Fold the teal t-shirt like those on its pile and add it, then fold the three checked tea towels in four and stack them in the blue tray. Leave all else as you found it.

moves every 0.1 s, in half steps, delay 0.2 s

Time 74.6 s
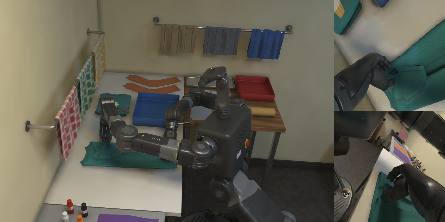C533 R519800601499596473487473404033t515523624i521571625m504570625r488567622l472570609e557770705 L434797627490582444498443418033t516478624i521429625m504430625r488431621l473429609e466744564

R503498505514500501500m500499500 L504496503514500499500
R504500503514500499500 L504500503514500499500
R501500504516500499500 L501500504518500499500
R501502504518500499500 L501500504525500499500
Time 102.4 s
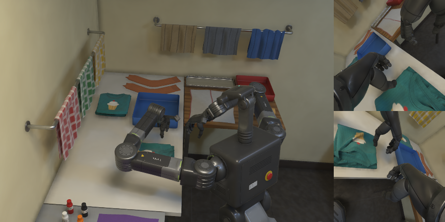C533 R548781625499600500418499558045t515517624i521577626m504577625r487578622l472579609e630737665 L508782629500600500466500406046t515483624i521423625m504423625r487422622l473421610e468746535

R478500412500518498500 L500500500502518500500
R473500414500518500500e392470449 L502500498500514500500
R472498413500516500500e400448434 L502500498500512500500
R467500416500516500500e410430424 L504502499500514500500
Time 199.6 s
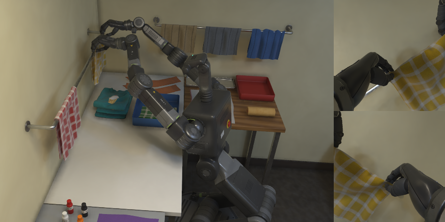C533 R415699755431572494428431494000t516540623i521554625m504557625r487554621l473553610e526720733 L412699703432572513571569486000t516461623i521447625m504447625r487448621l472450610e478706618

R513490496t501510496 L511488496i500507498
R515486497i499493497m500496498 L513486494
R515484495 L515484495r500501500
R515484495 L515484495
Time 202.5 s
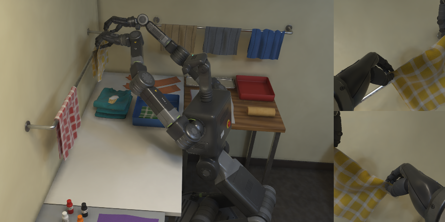C533 R421694755431572494428431494000t516540623i521554625m504556625r487554621l473553610e531719736 L418694703432572513571569486000t516461623i521447625m504447625r487454621l472450610e480703618

R563444491501500496500 L561444491498500498500e537468507
R569446493 L565446488499500496500
R575450490500502498500 L570450487500502498500
R578454486500504500500e559490531 L572456483500504500500
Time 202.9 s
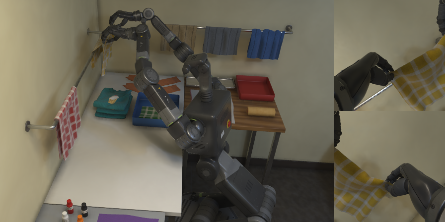C533 R431684755432573494427432494000t516540623i521554625m504555625r487554621l473553610e536714738 L428684702433573513572568485000t516461623i521447625m504447625r487454621l472450610e486697619

R579460480500506502500 L570460476502504502500
R579464472499506504500 L569466470502506502500
R578478464500508502500 L560478464502508502500
R577494458500510500500 L549494458500510500500e486482446
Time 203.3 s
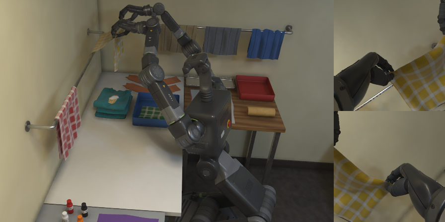C533 R446675753432573496427432496000t516540623i521554625m504555625r487554621l473553610e548712745 L442675700434573514572568484000t516461623i521447625m504447625r487454621l472450610e491692616

R568516452500512498500 L535518454498512500500e473490438
R557536448500512498500 L524536450498514498500e462502432
R543550445501512496500 L515552450499514496500
R533554441499512496500 L508556449499514494500
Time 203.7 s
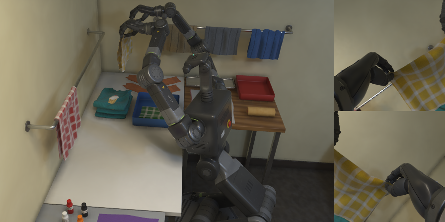C533 R461674746431572501428431501000t516540623i521554625m504555625r487554621l473553610e562714752 L452674692434572519569569480000t516461623i521447625m504447625r487454621l472450610e488688606

R520556437499512494500e527504507 L504558446497514493500
R508560434499512494500 L499560441497512493500
R500558433499512494500 L493558438497512493500
R496560432500510492500 L487560439497512493500
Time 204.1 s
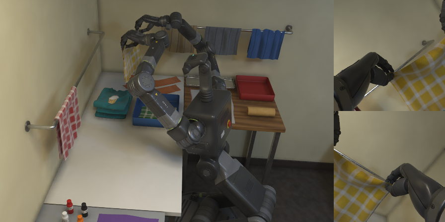C533 R468684737432573507427432507000t516540623i521554625m504555625r487554621l473553610e571718755 L454684684437574525569567473000t516461623i521447625m504447625r487454621l472450610e479692591

R494560434498510491500 L480560441497512493500e467540427
R492560433497510493500 L478560443497510493500
R494558436499510494500 L474558442495510493500
R496554436499510494500e470484486 L472556444495510495500
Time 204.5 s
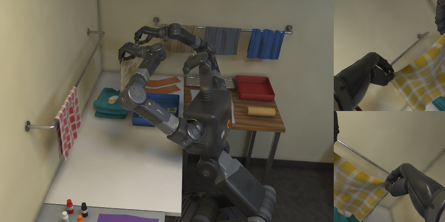C533 R467697723437577512424436514000t516540623i521554625m504555625r487554621l473553610e570717755 L452698672443577529569564465000t516461623i521447625m504448625r487454621l472450610e471699577

R494550444499510494500e470482484 L469550449497510495500
R495544448499508494500e468484484 L470544456499508496500
R496536458501506496500e472488487 L474536465499506496500
R496526469500504498500 L480528474498504498500
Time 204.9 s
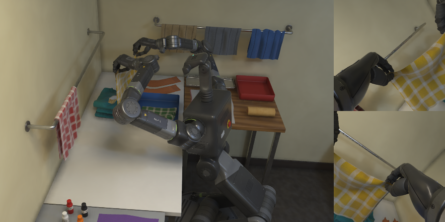C533 R466709711441579515423439521000t516540623i521554625m504555625r487554621l473553610e564715753 L446709661448580531568561459000t516461623i521447625m504448625r487454621l472450610e466709563

R499516484 L490516486
hold
hold
hold
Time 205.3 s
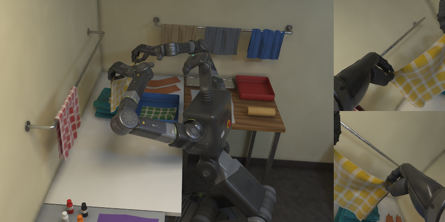C533 R465715704443580517423441523000t516540623i521554625m504555625r487554621l473553610e559713750 L442716655450581532568559456000t516461623i521447625m504448625r487454621l472450610e465715555

L502496498
hold
hold
R502498500 L502496498
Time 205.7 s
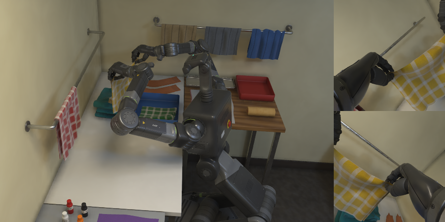C533 R465716705443581517423441523000t516540623i521554625m504555625r487554621l473553610e559713750 L442716656450581532568559456000t516461623i521447625m504448625r487454621l472450610e465715555

L504496501
hold
hold
hold
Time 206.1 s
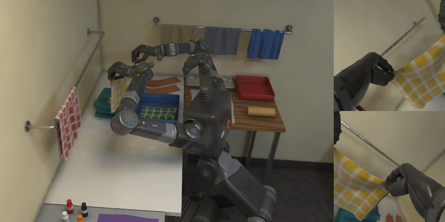C533 R465716705443581517423441523000t516540623i521554625m504555625r487554621l473553610e560714751 L442715655450581532568559456000t516461623i521447625m504448625r487454621l472450610e465715556

hold
hold
L502498498
B498500503
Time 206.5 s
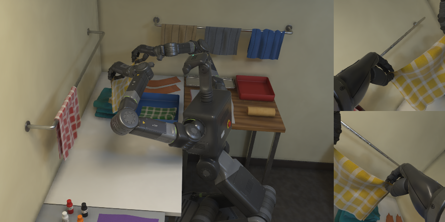C533 R465716705443581517423441523000t516540623i521554625m504555625r487554621l473553610e560714751 L442715656450581532568559456000t516461623i521447625m504448625r487454621l472450610e465715556

B491501513
R502496498 B480502529
B468502547
B459502560
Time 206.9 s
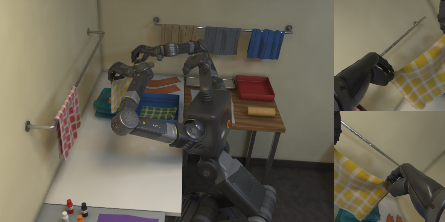C533 R464716703443581516422441522000t516540623i521554625m504555625r487554621l473553610e559714750 L442716654450581531569559457000t516461623i521447625m504448625r487454621l472450610e467715554

B453502568
B452502570
B454502568
B459502561
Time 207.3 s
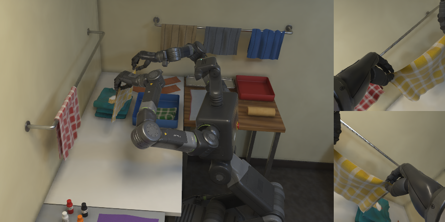C533 R468715678441580507420441509000t516540623i521554625m504555625r487554621l473553610e554713739 L454715625446581523574559469000t516461623i521447625m504448625r487454621l472450610e493715531

B467502549
B479502533
B491501515
hold
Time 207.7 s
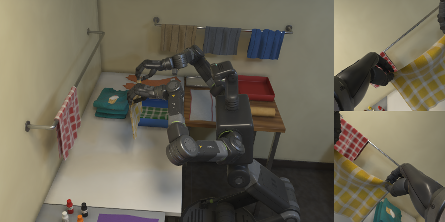C533 R476715651441581497420441495000t516540623i521554625m504555625r487554621l473553610e549714727 L471715597442581513579559482000t516461623i521447625m504448625r487454621l472450610e526715511

hold
hold
R506494499500500500500
R511494498
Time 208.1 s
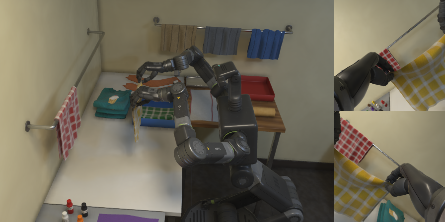C533 R477715648441581495420441493000t516540623i521554625m504555625r487554621l473553610e548714725 L473715594442581511579559484000t516461623i521447625m504448625r487454621l472450610e531715509

hold
hold
hold
hold
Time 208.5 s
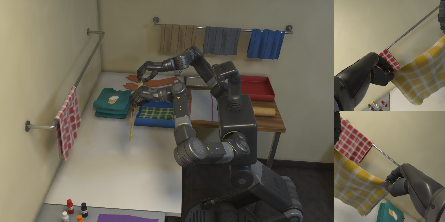C533 R477715648441581495420441493000t516540623i521554625m504555625r487554621l473553610e548713725 L474715594442581511579559484000t516461623i521447625m504448625r487454621l472450610e531715509

hold
hold
R490502498 L490502498
R472508497 L474508497
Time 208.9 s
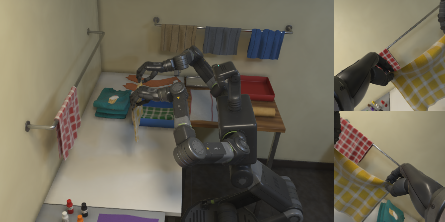C533 R477716648441581495419441493000t516540623i521554625m504555625r487554621l473553610e548713725 L473715594442581511579559484000t516461623i521447625m504448625r487454621l472450610e531715509

R456516496500500498500 L456516494500500498500
R448520494500500498500 L448520494
R444524494500500498500 L444526494498500498500
R442528493500500498500 L444528496498500498500
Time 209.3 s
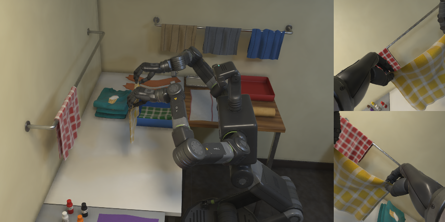C533 R473717648441581495419441493000t516540623i521554625m504555625r487554621l473553610e545715724 L470717593442581511579559484000t516461623i521447625m504448625r487454621l472450610e529717509

R442530495500500498500e475512483 L444530496e489516506
R442534495500500498500e476516485 L444534496500500498500
R443534498498500498500e475518483 L444534494500500498500
R444538496e473522483 L444538496
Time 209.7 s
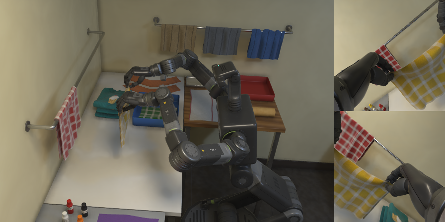C533 R461723646443582496418443493000t516540623i521554625m504555625r487554621l473553610e540718720 L458722592444582511581557484000t516461623i521447625m504448625r487454621l472450610e526721510

R445538498500500498500e477518483 L444540496500500498500
R445542498 L446542496
R447540500500500498500 L448540496500500498500
R447542498 L449540499
